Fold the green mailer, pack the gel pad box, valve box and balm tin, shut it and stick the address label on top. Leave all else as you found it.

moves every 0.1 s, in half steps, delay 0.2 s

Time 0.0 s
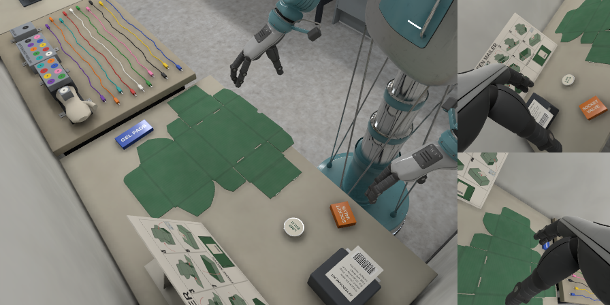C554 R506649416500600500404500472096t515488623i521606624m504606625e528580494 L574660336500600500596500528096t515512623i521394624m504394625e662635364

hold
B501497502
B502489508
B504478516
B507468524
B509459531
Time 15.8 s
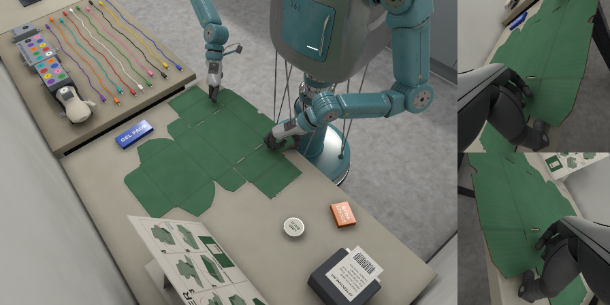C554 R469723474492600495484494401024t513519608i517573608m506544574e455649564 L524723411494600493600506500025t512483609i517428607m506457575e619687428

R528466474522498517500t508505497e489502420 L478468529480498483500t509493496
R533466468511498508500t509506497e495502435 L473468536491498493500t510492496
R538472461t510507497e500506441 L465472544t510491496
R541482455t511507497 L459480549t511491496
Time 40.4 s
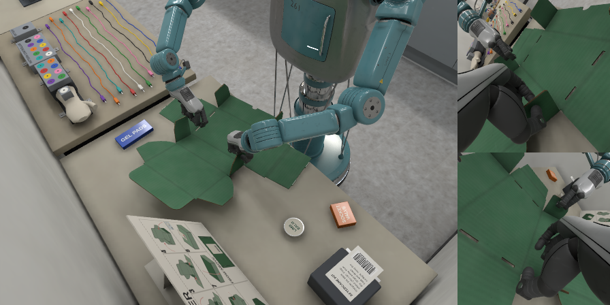C554 R452712434491599491571500430021t517522606i517572608m506543574e455643517 L490711395491599491567500426000t518464606i519450608m507455562e573668404

R486500486i501495500
Rt500502500i500495500
Rt500503500i500495500
Rt500503500i500495500
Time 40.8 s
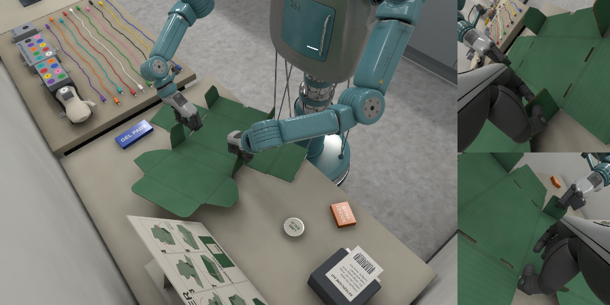C554 R448712429493599490579499439013t517526607i517565608m506543574e462644505 L490711394491599491567500426000t520465607i519450608m507455562e573669404

Rt500504500i501495500
Rt500504500i501495500
Rt500504500i501495500
Rt500504500i501495500
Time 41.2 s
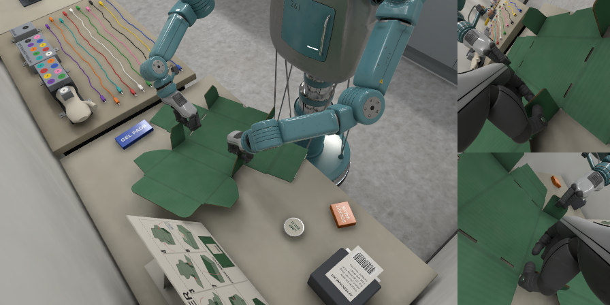C554 R448712429492599490579500439007t518530607i518560608m506543574e462644505 L490711395491599491567500426000t520465607i519450608m507455562e573668404

Rt500504500i501495500 Lt500483489
Rt500504499i500496499
hold
Rt500503500
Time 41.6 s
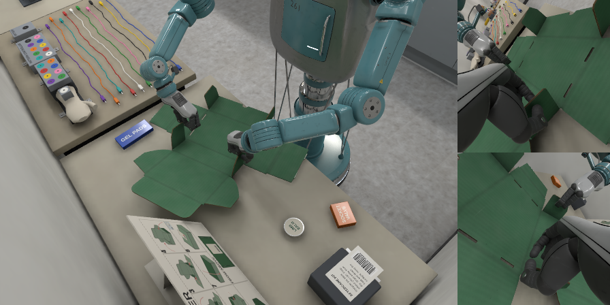C554 R448712429492599490579500439000t518534607i519553608m506543574e462644505 L490711395491599491567500426000t520465607i519450608m507455562e573668404

Rt499503500
Rt499504500
Rt499505500
Rt500500499
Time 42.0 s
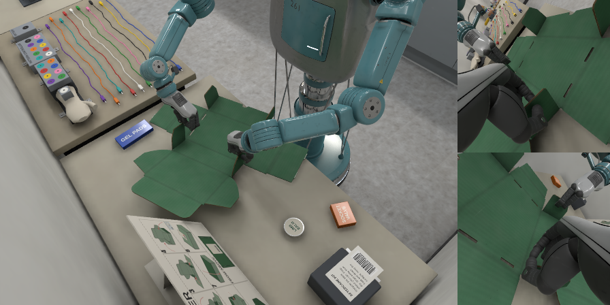C554 R448712429492599490579500439000t518537607i519551608m506543574e462644505 L490711395491599492567500426000t520465607i519450608m507455562e573668404

Rt500502499i500497499m500500498
Rt500502498m500500497
Rt500502499m500500497
R502500500t500501499i500499499
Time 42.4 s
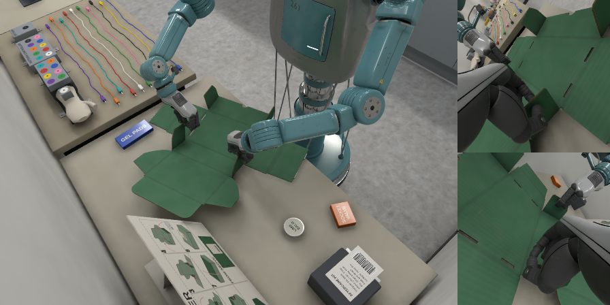C554 R448712429492599490579500439000t518539607i519552608m506543574e462644505 L490711395491599492567500426000t520465607i519450608m507455562e573669404

R505500507t499493501i499509500m500499500
R505500511500498500500t498484502i497521501m500500502
R501500510t498480500i497523500
R499500504500496500500t498482499i498518499m500500502
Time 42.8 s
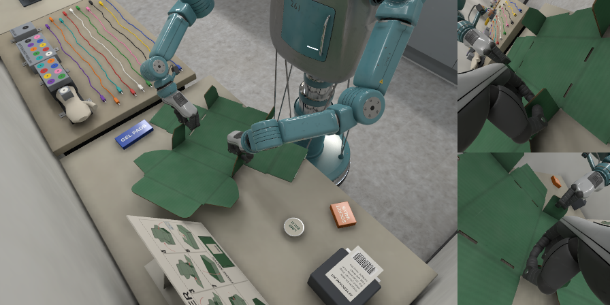C554 R448712429492599490579500439000t518538606i519553608m506543571e461644507 L490711395491599492567500426000t520465607i519450608m507455562e573669404

R497500504t498488498m500500502
R497500504500496500500t499491499
Rt500496499i500501500
R498500502500496500500t501500499
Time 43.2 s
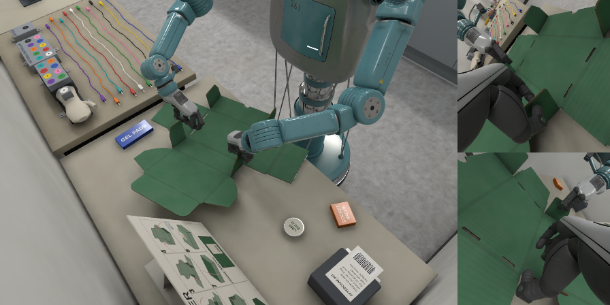C554 R448712431492599489580500440029t515517607i516577607m506543574e460644508 L490711395491599492567500426000t520465607i519450608m507455562e573669404

R498500502t501502499
R497500504500496500500
R497500504
R496500501500498500500
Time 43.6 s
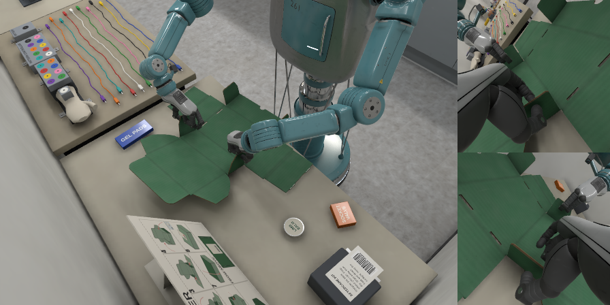C554 R448712431492599489582500442030t516515607i516578607m506543574e460644507 L490711395491599492567500426000t519464606i519450607m507455562e573669404

R498500502500496500500
R498500502
Lt500483490
hold
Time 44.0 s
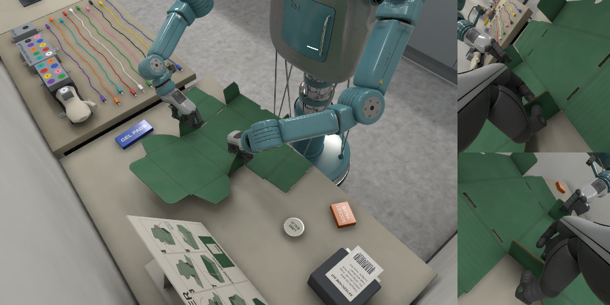C554 R447712432493599489583500444030t516516607i516578607m506543574e461644507 L490711395491599491567500425000t519464606i519450607m507455562e573668404

hold
R498500502496514501500t500504499i500496500 L500500500t500490494i502509494
R496500501492528503500t501505499i501495500e469500558 L500498500t500498499i500502499
R495500503488534502500t500503500i500499500 Lt500501500i500499500
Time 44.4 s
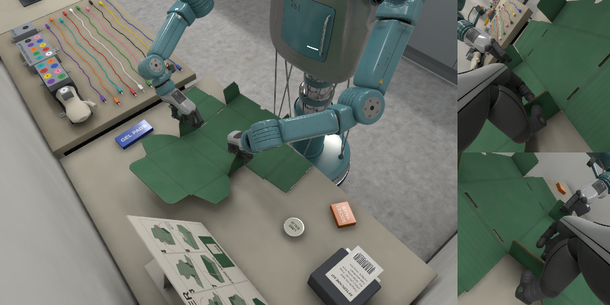C554 R447712432493599489583500444029t516516607i516578607m506543574e461644506 L490711395491599491567500425000t519464606i519450607m507455562e573668404

R496498501488534502500t500504499i500497499m500500499 L500496500t500502500i500498500
R498500502488534502500t500500501i500498500m499500500 L500496500t500502500
R498498500488534502500t500501500i500497500m500500499 L500496500500496502500t500503500i499498500
R496498501488534502500t501504499i501494499m500500497e484488540 L501498496497480508500t500507500i499490500m500501503
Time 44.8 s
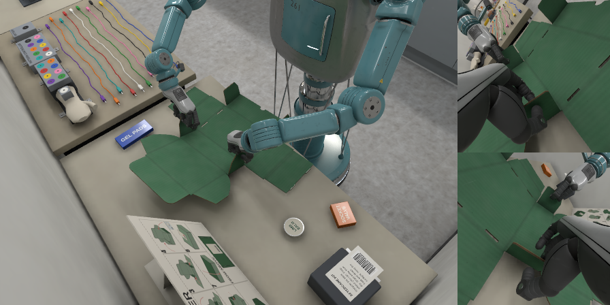C554 R446712432487598483567496426022t516521606i517574607m506543574e455644519 L490710395491599491567500425000t519466607i519448608m507455562e573668404

R496498501488534502500t501500500i500499500m500500501 L501502492496462514500t498511500i498485500m500502505
R496498499487534504500i500502501m500500501 L501504490493452517500t498512501i498482500m500501509e551544524
R498500500488534502500t500498501 L499502490493450519500m500502505e548544531
R498500502488532500500 L499500490493454517500t499503500m500500506
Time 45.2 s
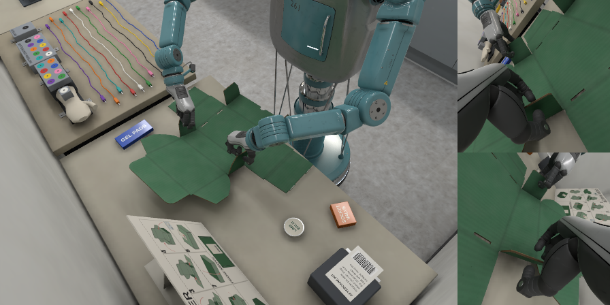C554 R445712432481596479549491413018t517523606i517569607m506543573e452642527 L490710394487599488577502436009t518472606i518439608m507456565e578672405

R502498500488528500500e503520523 L501500492493456517500
R500498498490528503500 L499502492493456517500t500499499
R496500499490532503500 L499502492493454517500
R492500501487536504500 L499502492493452519500
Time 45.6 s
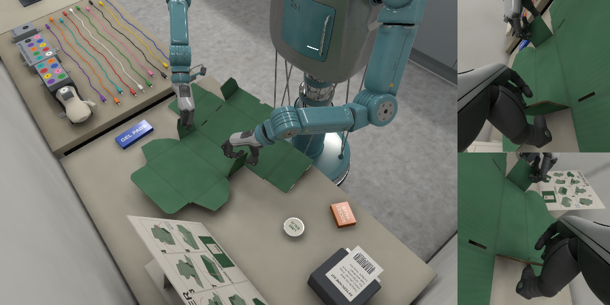C554 R445711432474593476526483405022t517521607i517573608m506543574e450640531 L490710391480595477594512469022t517480607i517427608m507457573e587680411

R494498501487536504500 L499504492491450519500m500500501
R494498499489526505500 L499502492492462513500e501524551
R496498499493512503500
hold
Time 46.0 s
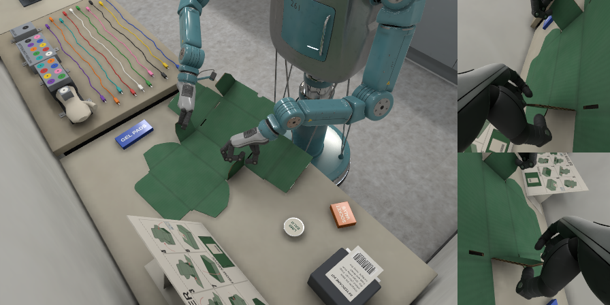C554 R443711432466591475503475403022t517521607i517573608m506543574e456655537 L489710389478591465597524502022t517479606i517427608m507457574e590687424

L500500500500500500500
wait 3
R502502500 L499500504
hold
hold
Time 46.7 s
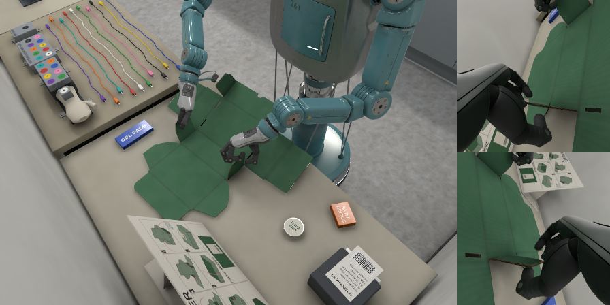C554 R443711432464590475500473404022t517521607i517573608m506543574e457658538 L489710388478590463597525505022t517479606i517427608m507457574e590688426

hold
R495508489519500482500e479456461 L487506494517500482500
R487516480535500467500e473428421 L475512490533500466500e432458440
R480514473542502464500e491442408 L467514489538500459500e417440429
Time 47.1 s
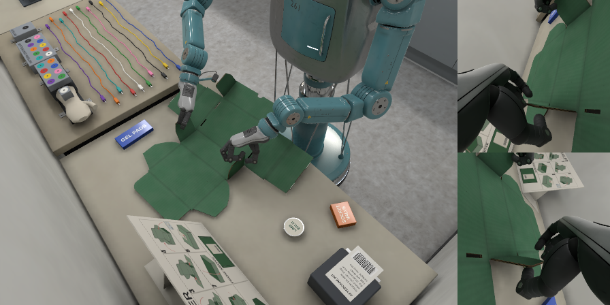C554 R443712432466591476500475403022t517521607i517573608m506543574e457658538 L489711389480591464597524506022t517479606i517427608m507457574e590688426

R507504465532502476500e514478419 L472510500525498469500e435448448
R539490457519500495500e520494432 L471500520507500483500e457466474
R548494458506500501500 L469502530503500496500m499499501e477482489
R544502460495500495500t502501499 L467508534507500507500e489492494
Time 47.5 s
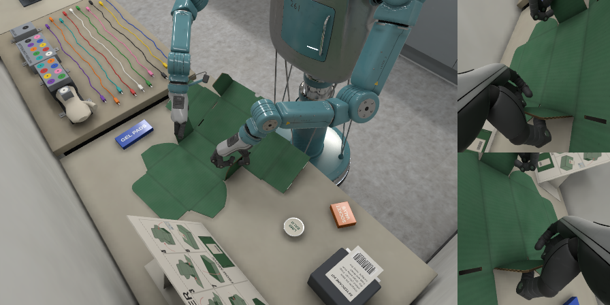C554 R444714426485599501497500400022t516521607i517573608m506544574e456648521 L483713389503599484600498509022t516480607i517427608m507457573e575678415

R537512465486500486500t505502498 L467516532514498514500e498498498
R530520472482502483500t504502498 L470520528518498519500t503498499e503504505
R525530477482502483500t504501499 L476526523518500519500
R519534482484502484500t503501499 L481530518514500516500t500499500e509510507
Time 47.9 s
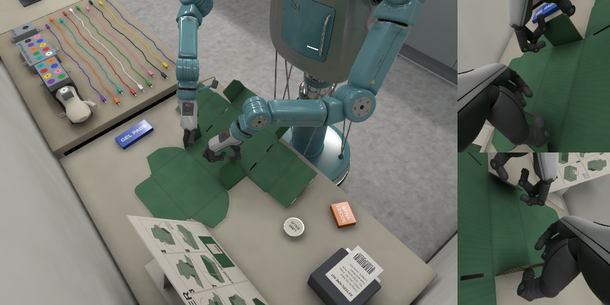C554 R452714419489599497497496400023t515520606i517573608m506544574e459649514 L477715396498599490600503509022t517479606i517427608m506456575e572676413

R512532488490500488500 L486528510508500511500t499500500e506506503
R511536494 L493528507t499501500e499504506
R507524495t501501500m500500503 L495518503
R504512501
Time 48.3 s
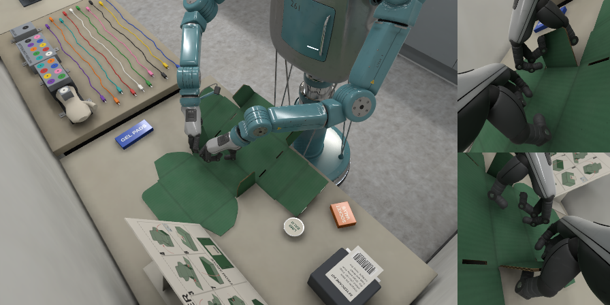C554 R456720415499599488496488401022t518521605i517573608m506543573e462654513 L473721399488599498599512509021t517478606i517427608m506456575e573677414

R495494507505502505500t500500501m500499502 L505484493497500495500
R486470516510502512500m500499502 L514460484490500488500
R472458524516502518500 L524452475484500484500
R467462532517500521500t499500501m500500499 L531460470481500481500
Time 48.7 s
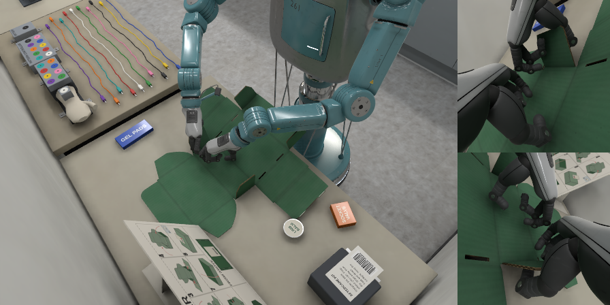C554 R456720415497599490497490401021t518522606i517573608m506543575e463655513 L473720399490599497599510509022t517479606i517427608m506456575e572677415

R462478537516500516500t499500500 L538478463484500484500
R456490540511500510500 L542490458492500489500
R469496530505500505500 L533496470497500495500
R486498512 L514500490498500498500
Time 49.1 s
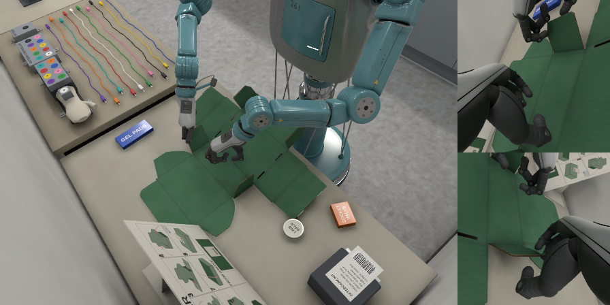C554 R448713423484599501497501400021t517522607i517573608m506543575e458649516 L481713391502599485600499509022t517479606i517427608m506456575e574674410

Rt500499500
L498500500
hold
hold
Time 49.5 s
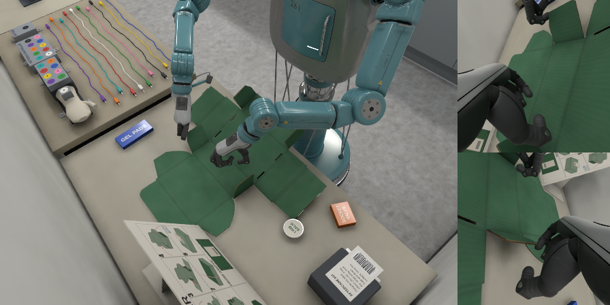C554 R445713426483599502497502400022t517521606i517573608m506543575e457648518 L484713389504599484600497509022t517479606i517427608m506456575e576674408

hold
hold
hold
R502482498500502500500 L503516496510510503500
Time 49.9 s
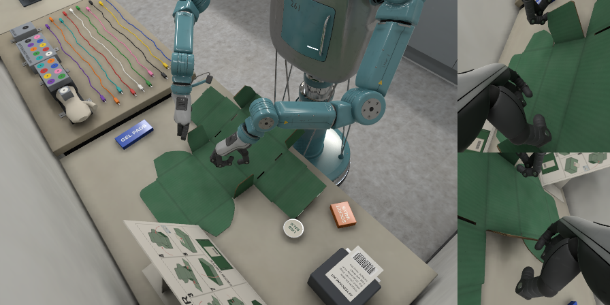C554 R445713425483599502497502400022t517521606i517573608m506543575e457648518 L484713389504599484600497509022t517479606i517427608m506456575e576673408

R505468497500504498500 L505530491517520507500
R514478490497510495500 L508538485521524507500
R523500483495518495500 L506536487519522507500
R525516479495518495500 L503532492513516506500
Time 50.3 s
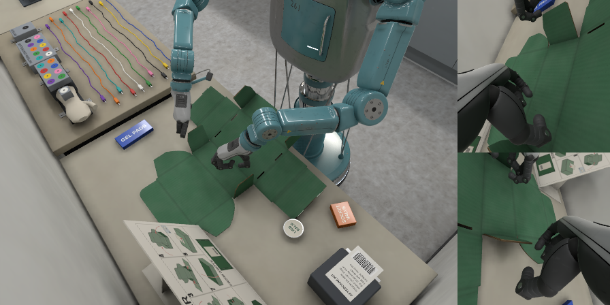C554 R446709425484599502494502400022t517521606i517573608m506543575e456647518 L484717388500600492600500499022t517479606i517427608m506456575e577673407

R521522479494512497500 L503530496508508503500
R517528480496506497500 L502528498
R515528482500502500500 L500526500
R520510475504500503500 L500518500
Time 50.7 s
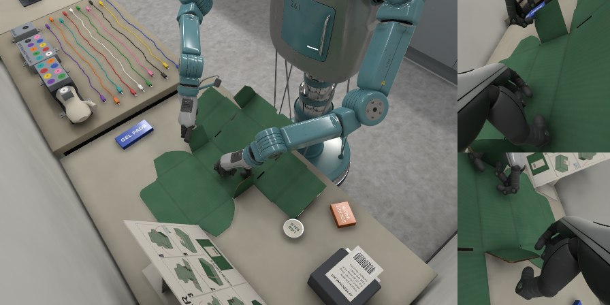C554 R451712421487599500484498401022t517521606i517573608m506543575e459650516 L485724387497600500599504489022t517479606i517427608m506456575e577672406

R525496469507500505500 Lt500500501
R525492465509500507500e519484454
R526496463507500507500
R526502463498500500500 Lt500500502
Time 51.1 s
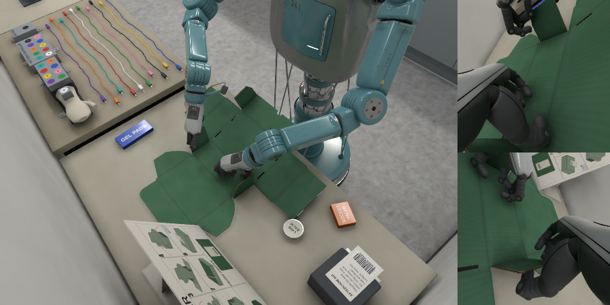C554 R455713415485599504483501401023t516521606i517573608m506543575e463651510 L485724386497600500599503490022t517479605i517427607m506456575e576672406

R526508463489500490500t502502500m500500499
R523516465482500485500t505503499 Lt499500502
R523526467480502483500t507505498m500499499
R518530474482502485500t504503498 Lt499499502
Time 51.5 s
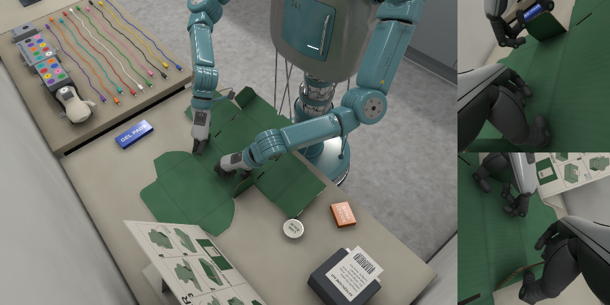C554 R461713408487599501484499401025t513519608i517573608m506544575e467650503 L485724386497600500599503490022t517479606i517427607m506456575e576672406

R513530480484502488500 Li499500500
R508528485489500492500t501502499
R505526491
R503518494t499500500
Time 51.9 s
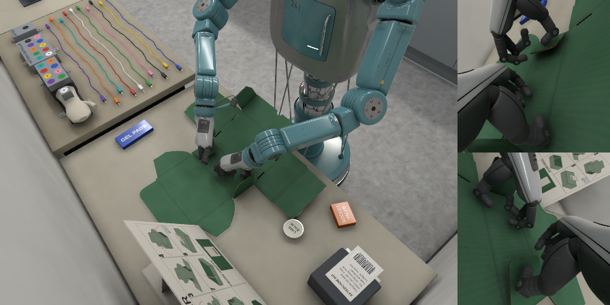C554 R465720403497599489483488402021t519522606i517573608m506544574e471655502 L485724387497600500599503490023t517479606i517427607m506456575e576672406

R498506498 Lt499499502
R489480508507500505500t499498501 Lt499499503
R481458519515500510500t499498501 Li500500501
R476458527518500515500t499498501 Li500500501
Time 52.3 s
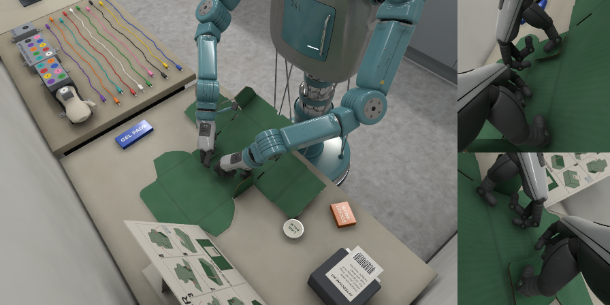C554 R466722402497599489483488402020t518523605i517573608m506544574e473657501 L485724387497600500599503490023t517479606i517427607m506456575e576672406

R471468532520500517500t499499501 Li500500499
R464482541516500512500e469474520 Lt499498502i500500499
R459492547511500508500
R471500532
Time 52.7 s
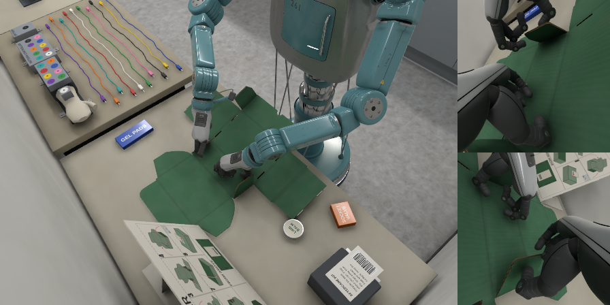C554 R461714408487599500484497401022t517521606i517573608m506544574e468652503 L485724387497600500599503490023t517480607i517427608m506456575e576672406

R488506512m500500501
Rm500500502 Lt500498502
hold
hold
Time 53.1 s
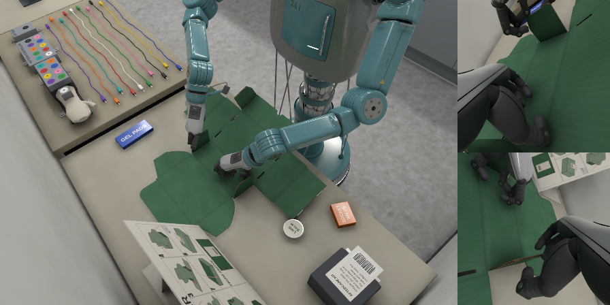C554 R455712415483599504484501401022t517521607i517573608m506543573e463649508 L485724387497600500599503490023t516479607i517427607m506456575e576672406

R500508500500488498500m500500502 L502486500500514500500
R502508502503474496500 L502452500498526500500
R503508505503468494500 L498422500498530502500t500500499
R505510505501466494500m500501503 L502418500498530500500t500501498
R505510505501466494500 L505432491498534500500
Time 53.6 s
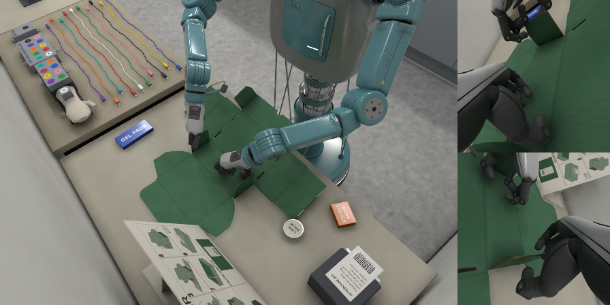C554 R455712415484599503490501401022t517521607i517573608m506543573e462649508 L485722387497600500599502483021t516478608i517427607m506456575e576670404

R503510505501468496500 L513452478496538499500
R503512505501468496500 L521476465496544499500
R505512505501468496500 L527492455496548501500
R505512505501466494500m500500502 L529502450496550501500
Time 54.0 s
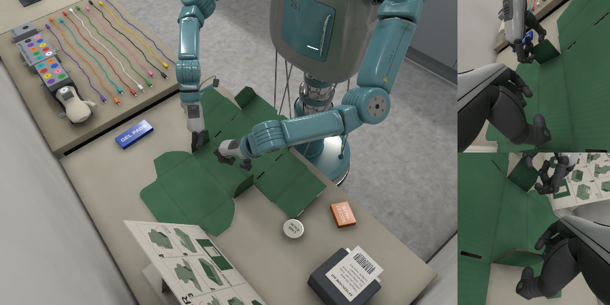C554 R456712415486599500517502401022t517521607i517573608m506544574e461648509 L486706385497600498590502457022t516478606i517427607m506456575e574663399

R506514503503466494500 L529506452496548501500
R506514503503466496500 L521516467496536499500
R505514505501468496500m499500503 L511530481496520499500
R505514507501468496500 L505540493498508500500
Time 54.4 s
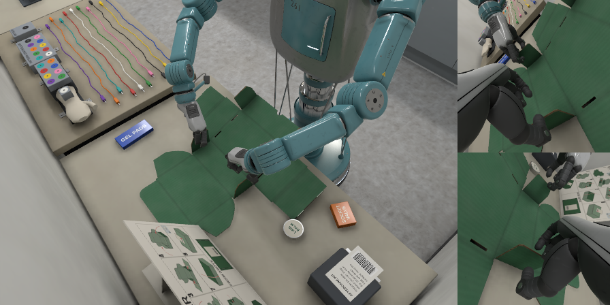C554 R457712416490599497540501408022t517521607i517573608m506544574e463648507 L493705375495600496570501428022t516479606i517427607m506456575e568654395

R505514505503468494500 L501542496
R503514505503480496500m500500504 L498528498
L500512500
hold
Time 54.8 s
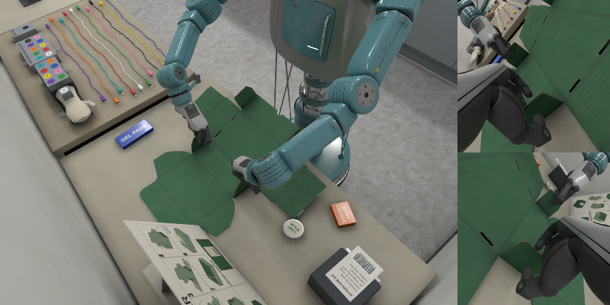C554 R458712416493600495560500420022t517521607i517573608m506543573e467648501 L494712372494600496563501422022t516479606i517427607m506456574e562651397

R501514504
hold
hold
Rm500500504
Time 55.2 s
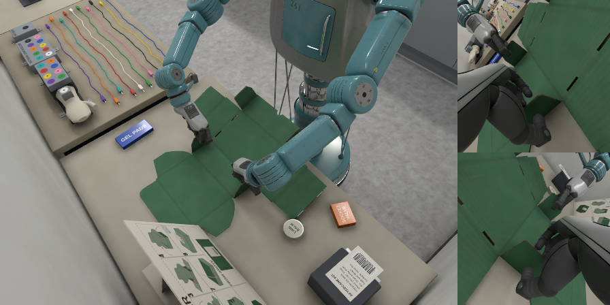C554 R458712416494600495562500422022t517521607i517573608m506543573e468648500 L494714373494600496563500422022t516479606i517427607m506456574e562652397

Rt500505500i500495500m500500502 Lt501495500i501505501
Rm500500501
Ri500495500 Li501505500
Ri501495500 Li500505500
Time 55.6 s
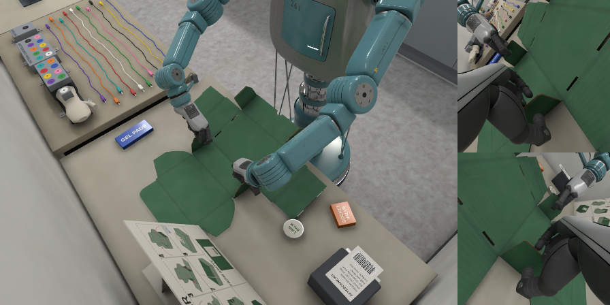C554 R458712416494600495562500422018t517523607i517570608m506543573e468648500 L494714372494600496563500422018t517476606i517430608m506456574e562652397

Rt501502500i501495500 Lt500499500i500505500
Ri501495500 Lt500498500i500505500
Rt500503500i500495500 Lt500497500i500505500
Rt500504500i500495500 Lt501496500i501505500
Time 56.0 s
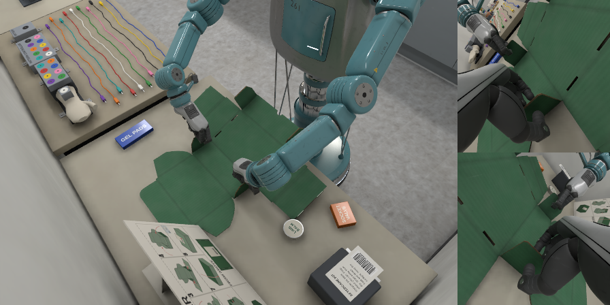C554 R458712416494600495562500422012t517527607i518564608m506543572e468648500 L494714372494600496563500422012t517473607i518435608m506456574e562652397

Ri500495500 Li501506500
Rt501504500i501495500 Lt501497500i501506500
Rt500504500i501494500 Lt500497500i501506500
Rt500504499i501494499 Lt500497500i501506500
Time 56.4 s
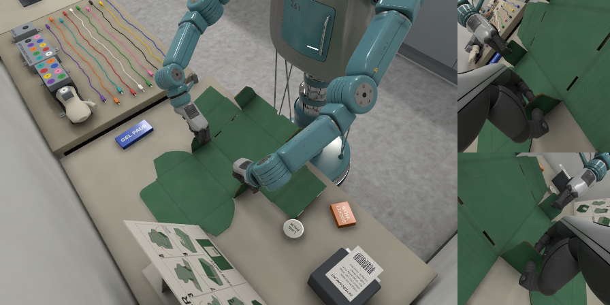C554 R458712416494600495562500422005t517531607i518558608m506543572e468648500 L494714372494600496563500422005t518469607i519442608m506456574e562652397

Rt500504499i500499499 Lt499496500i500505499
Rt500503499i500500499m500501503 Lt500496500
Rt500503500 Lt500496499
Rt500503500 Lt501498498i501504498
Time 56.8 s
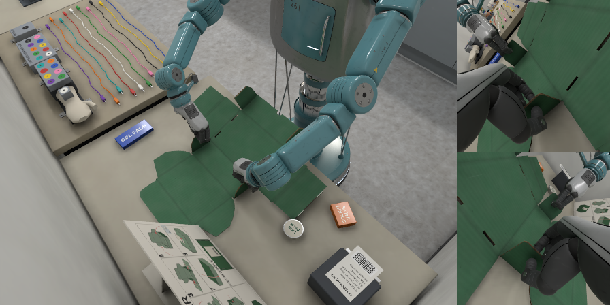C554 R458712416494600495562500422000t518536606i519555608m506542571e468648500 L494714372494600496563500422000t518465607i519448608m506456574e562652397

Rt500503500 Lt501492495i502510494m500500497
Rt500504500 Lt501486491i503515489
Rt500504500 Lt501485490i503515488m500500497
Rt500499500 Lt502484490i504516488m500500497
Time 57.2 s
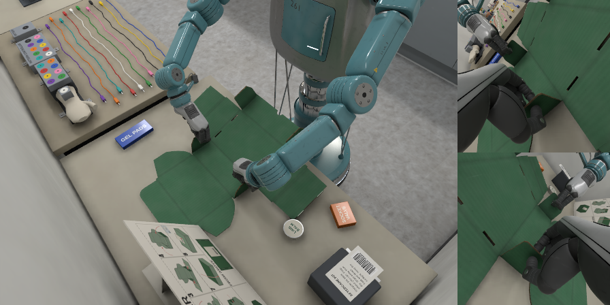C554 R458712416494600495562500422000t518539606i519556608m506543571e468648500 L494714373494600496563500422000t518464606i520449608m506456573e562652397

Rt501504496i501493496m500500501 Li503516488
Rt501511492i502488492m500501498 Lm500500497
Rt502515490i503485490m500500497 Lm500500497
R502510502m500500497
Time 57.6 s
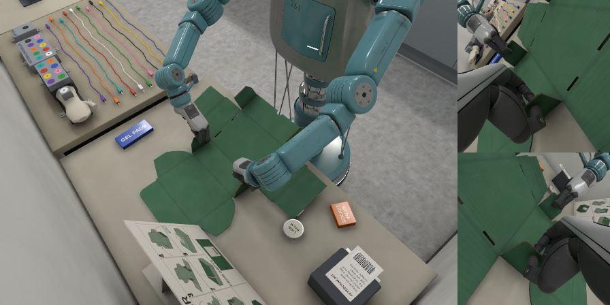C554 R458712416494600495562500422000t518540606i519555608m506543571e468648500 L494714373494600496563500422000t518464606i519449608m506455570e562652397

Rm500500497 Lm500500497
R506508517m500500497 L503500510
R513508536m500500497 L508500529500502500500m500500497
R517510549500502500500m500500497e462512569 L512502542
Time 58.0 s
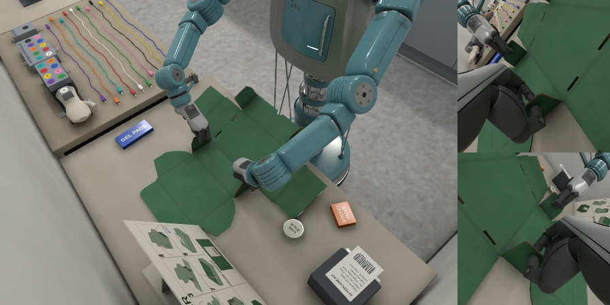C554 R459712417494600495562500422000t517541605i519555607m506544567e468648500 L494713373494600496563500422000t518464606i520450608m506454567e562652397

R519510551500504500500 L514500546500502500500
R519510551 L514500544500502500500m500501498
R519508549m500501499 L514502544500504500500
R519508551502502498500 L514502544
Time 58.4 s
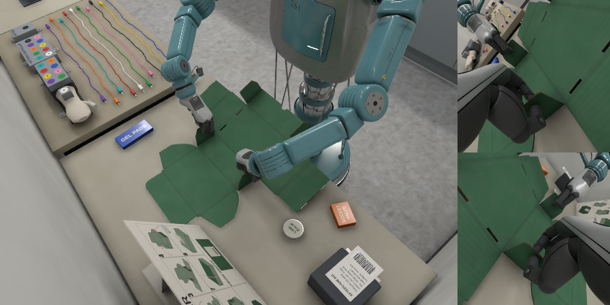C554 R462712426493600495561500421000t517541605i519555607m506544564e460650512 L497713381494600495561500421000t518464606i520450608m506454564e571660397

R519508551502504498500 L514500544500502498500
R519508551500504500500 L514500544502502498500
R519508549500504500500 L512500542502504500500
R513508534 L510502528
